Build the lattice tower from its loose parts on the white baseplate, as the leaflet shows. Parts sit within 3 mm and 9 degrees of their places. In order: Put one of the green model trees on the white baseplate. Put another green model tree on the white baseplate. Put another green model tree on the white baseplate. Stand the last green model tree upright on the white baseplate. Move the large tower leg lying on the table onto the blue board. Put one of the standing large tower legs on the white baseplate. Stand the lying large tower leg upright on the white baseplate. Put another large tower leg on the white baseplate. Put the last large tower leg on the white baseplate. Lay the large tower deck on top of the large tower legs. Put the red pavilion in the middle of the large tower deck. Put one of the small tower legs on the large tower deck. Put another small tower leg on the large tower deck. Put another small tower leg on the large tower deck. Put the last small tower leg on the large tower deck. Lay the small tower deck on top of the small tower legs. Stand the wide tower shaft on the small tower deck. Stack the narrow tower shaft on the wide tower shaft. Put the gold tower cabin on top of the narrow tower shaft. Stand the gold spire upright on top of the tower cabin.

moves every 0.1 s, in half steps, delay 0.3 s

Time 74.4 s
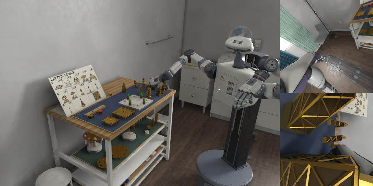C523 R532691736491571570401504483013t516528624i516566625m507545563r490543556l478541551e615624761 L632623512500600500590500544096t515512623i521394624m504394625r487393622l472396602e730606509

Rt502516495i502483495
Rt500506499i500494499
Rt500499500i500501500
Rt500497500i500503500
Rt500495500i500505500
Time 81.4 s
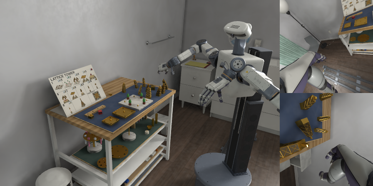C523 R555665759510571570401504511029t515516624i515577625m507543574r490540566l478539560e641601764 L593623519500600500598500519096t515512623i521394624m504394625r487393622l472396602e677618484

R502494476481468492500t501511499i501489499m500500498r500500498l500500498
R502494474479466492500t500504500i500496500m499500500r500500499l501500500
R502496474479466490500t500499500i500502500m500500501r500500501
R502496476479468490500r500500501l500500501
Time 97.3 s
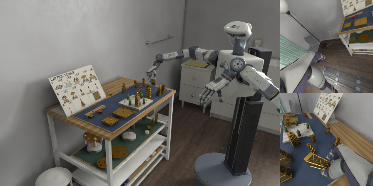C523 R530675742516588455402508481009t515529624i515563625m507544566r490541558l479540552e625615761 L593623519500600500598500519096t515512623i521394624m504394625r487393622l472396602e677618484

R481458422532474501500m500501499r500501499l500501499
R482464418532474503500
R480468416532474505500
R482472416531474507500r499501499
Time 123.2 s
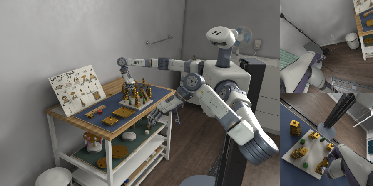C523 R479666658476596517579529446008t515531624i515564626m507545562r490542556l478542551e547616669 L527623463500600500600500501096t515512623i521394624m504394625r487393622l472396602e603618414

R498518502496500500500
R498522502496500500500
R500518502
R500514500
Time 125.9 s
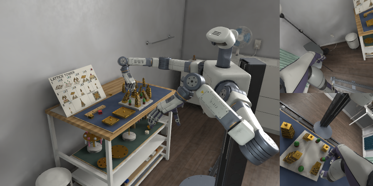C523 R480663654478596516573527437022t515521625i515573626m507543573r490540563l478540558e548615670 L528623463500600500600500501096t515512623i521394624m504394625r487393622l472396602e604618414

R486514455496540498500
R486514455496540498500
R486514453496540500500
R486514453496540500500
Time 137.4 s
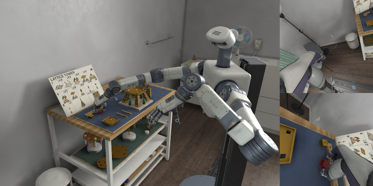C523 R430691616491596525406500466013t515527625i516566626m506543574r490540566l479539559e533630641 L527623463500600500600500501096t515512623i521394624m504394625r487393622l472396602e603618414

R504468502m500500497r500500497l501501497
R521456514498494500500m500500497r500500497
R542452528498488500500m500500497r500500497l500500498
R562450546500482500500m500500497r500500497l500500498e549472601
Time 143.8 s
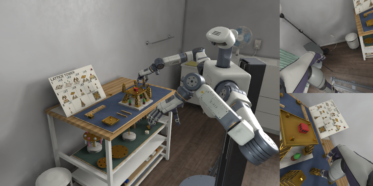C523 R505666699481595524402482495018t515524624i515570625m506543574r490540566l478539559e618605696 L527623463500600500600500501096t515512623i521394624m504394625r487393622l472396602e603618414

R499510508500508502500
hold
hold
hold
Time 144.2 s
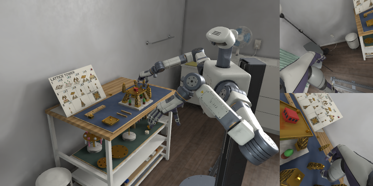C523 R506671705481594528403477512018t515523624i515570625m507543574r490540566l478539559e617605696 L527623463500600500600500501096t515512623i521394624m504394625r487393622l472396602e604618414

R497512506
R493526509502498500500
R493536511
R493534509t501505500i500496500
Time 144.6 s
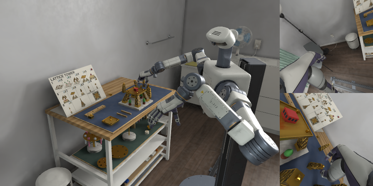C523 R506671705481594528403477512018t515523624i515570625m507543574r490540566l478539559e617605696 L527623463500600500600500501096t515512623i521394624m504394625r487393622l472396602e604618414

R495526508
R495520506t500504500i500496500
R498510504t500503500
Rt500507498i501493498m500500498r500500498l501500498
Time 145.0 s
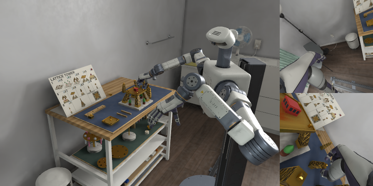C523 R505677707481594529403477511015t515526624i515568625m507543574r490540566l478539559e615606696 L527623463500600500600500501096t515512623i521394624m504394625r487393622l472396602e604618414

Rt500502500i500497500m500501500r499500500l501500500
Rt500505499i500494499m500501498r500500498l500500499
Rt500501501i500499501m500500502r500500501l500500501
Rt500499501i500498501
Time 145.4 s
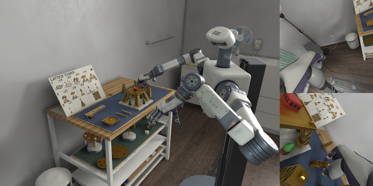C523 R504679708481594529403477511006t515532623i516563624m507543573r490540565l479539558e613607696 L527623463500600500600500501096t515512623i521394624m504394625r487393622l472396602e604618414

Rt500502499i500498499m500500501
Rt501509497i501492497m500500497r500500498l500500498
Rt501514495i502488495r500500497l501500497
R500498500m500500497r500500497
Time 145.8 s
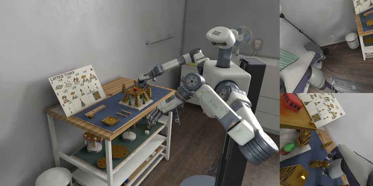C523 R504679708481594529403477511006t515531624i516562626m507543574r490540566l479539559e613607696 L527623463500600500600500501096t515512623i521394624m504394625r487393622l472396602e604618414

R500484500i502488496m500500497r500500497l501501498
R498466498m500500497r500500497l501500498
R498440496m500500497l500500498
R497420490m500500497r500500497l500500498
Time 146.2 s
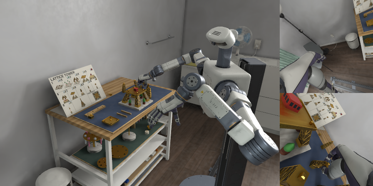C523 R504679708481594529403477511003t515534623i516560624m507544571r490540563l479539556e613607696 L527623463500600500600500501096t515512623i521394624m504394625r487393622l472396602e604618414

R490402479500508500500
R482396460498514500500m500500497r500501497l500501498
R472404439498522500500
R465420422500526500500
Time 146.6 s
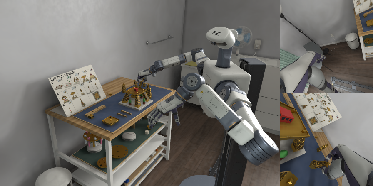C523 R504666706481594529403477511003t515534623i516560624m507544567r490540559l479540554e616605696 L527623463500600500600500501096t515512623i521394624m504394625r487393622l472396602e604618414

R456442408500528500500m500501498r500501499l500501499
R451460397500530500500
R450476393500530498500e373522484 Le500500500
R450484391502528498500r499501499
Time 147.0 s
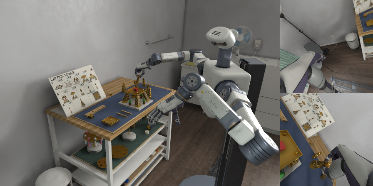C523 R500650697485594530405477523003t515534623i516560624m507544565r490541557l479541552e611607696 L528623463500600500600500501096t515512623i521394624m504394625r487393622l472396602e604618414

R450488393502528500500
R455496401500526500500
R465506422500522500500
R477518448500516498500
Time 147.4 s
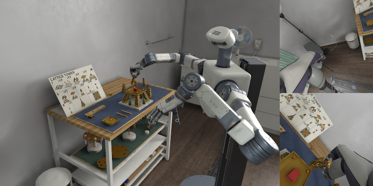C523 R489644674492594533413477543004t515534623i516560624m507545563r490542556l478541551e588611694 L527623463500600500600500501096t515512623i521394624m504394625r487393622l472396602e604618414

R488518475
R497508492500504500500
hold
hold
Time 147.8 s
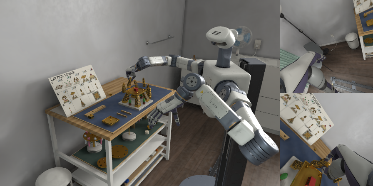C523 R483645660497594534419478555004t515534623i516560624m507545563r490542556l478542551e569615686 L527623463500600500600500501096t515512623i521394624m504394625r487393622l472396602e604618414

hold
R502512500499500506500
R504522500499500510500
R504526500
R502518500500500504500
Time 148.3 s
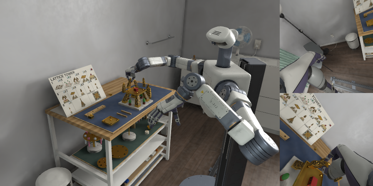C523 R483646659497594534420477556004t515534623i516560624m507545563r490542556l478542551e567615685 L527623463500600500600500501096t515512623i521394624m504394625r487393622l472396602e604618414

R500516500
R500514500
R500514500
R500514500
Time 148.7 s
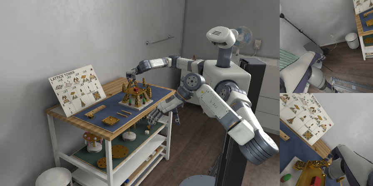C523 R484650659492594533421474556004t515534623i516560624m507545563r490542556l478542551e569617686 L528623463500600500600500501096t515512623i521394624m504394625r487393622l472396602e604618414

R500510500
hold
hold
Rt501506498i501494498
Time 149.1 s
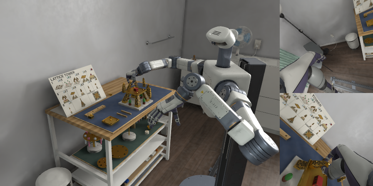C523 R484653659492594533421474556004t515534623i516560624m507545563r490542556l478542551e569618686 L527623463500600500600500501096t515512623i521394624m504394625r487393622l472396602e604618414

R500500500t501500500i500499500
Rt500498500i500502500
Rt500496500i500504500
Rt500496500
R500498500m500500501r500500501
R501482494t500497501i500503501m500499505r500498503l500498504
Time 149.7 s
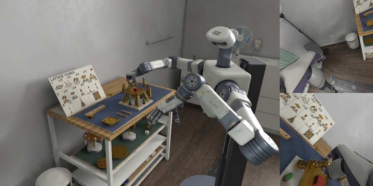C523 R484653659492594533421474556006t515532623i516562625m507545563r490542556l478542551e569618686 L527623463500600500600500501096t515512623i521394624m504394625r487393622l472396602e604618414

R505464490t500497501m500500506r500498506l500499503e496486500
R514456499498498502500t500497501i499503501m499500506r500499504l501498504e513480509
R528464519496494502500t500496500i499503500m499500506r500500503l501498503e540480522
R543492550494492501500t500497500m500499504r500500502l501499503e579486538
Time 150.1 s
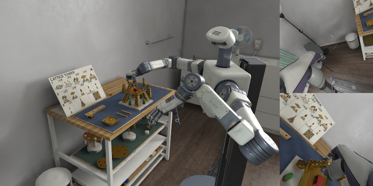C523 R484652659492594533421474556012t515528623i516565625m507544565r490541557l478541552e569617686 L527623463500600500600500501096t515512623i521394624m504394625r487393622l472396602e604618414

R555518577492488503500m500499503r500500502e614484545
R561534594492488503500m500500502r500500502l500500502
R563536594492486503500r500500502
R562536592492486503500r500500502
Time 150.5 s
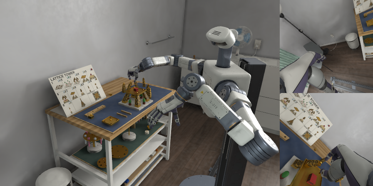C523 R488646662490595531420474554018t515524624i515570626m506544572r490540562l479538557e576614689 L527624463500600500600500501096t515512623i521394624m504394625r487393622l472396602e604618414

R562536592489486505500l500501501
R560536592489486505500r500500501
R561536594490486503500
R560536592490486503500l501500500
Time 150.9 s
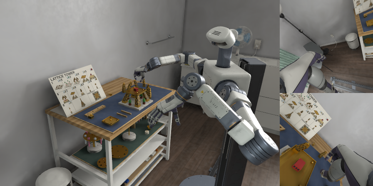C523 R500653680486596525416475548018t515523624i515570625m506543574r490540565l478538559e601610696 L527623463500600500600500501096t515512623i521394624m504394625r487393622l472396602e604618414

R560536592490488503500e580472485
R556534588492488503500e560478486
R551534581492488503500
R536536562494490501500
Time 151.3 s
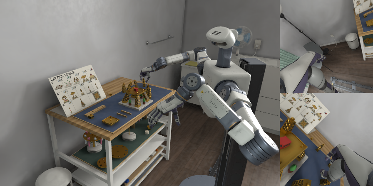C523 R510659695482597518412476542018t515523624i515570625m506543574r490540566l478539560e622602695 L527623463500600500600500501096t515512623i521394624m504394625r487393622l472396602e604618414

R518536542496492502500
R506526521
hold
hold
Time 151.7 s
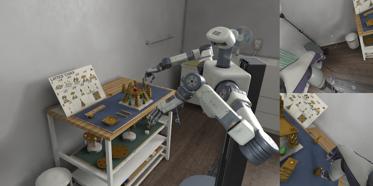C523 R521667713479597510409477536018t515523624i515570625m506543574r490540566l479539559e631598693 L528623463500600500600500501096t515512623i521394624m504394625r487393622l472396602e604618414

hold
hold
R496514498498502500500
R494528497
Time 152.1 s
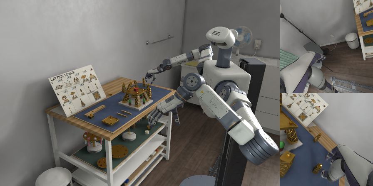C523 R522670715479597509409477534018t515523624i515570625m506543574r490540566l479539559e630598693 L527623463500600500600500501096t515512623i521394624m504394625r487393622l472396602e604618414

R492536499498502500500
R492534503t500504500i500495500
R494530501
R496522502t500501500i500498500
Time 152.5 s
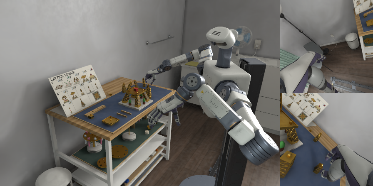C523 R522672715479597508409477535018t515523624i515570625m506543574r490540566l479539559e629599693 L527623463500600500600500501096t515512623i521394624m504394625r487393622l472396602e604618414

R498512502t501504500i501495499
Rt500502500i500499500
Rt501504499i501494499m500500499
Rt500503500i500497500m500500501
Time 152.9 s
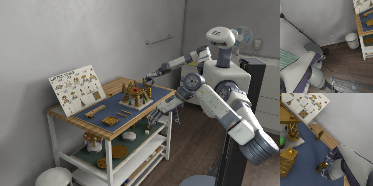C523 R520678715479597508409478535013t515527624i515566626m506543574r490540566l479539559e627601694 L527623463500600500600500501096t515512623i521394624m504394625r487393622l472396602e604618414

Rt500503500i500496500m500500501
Ri500497501
Rt500503500i500496500
Ri500497499m500500499
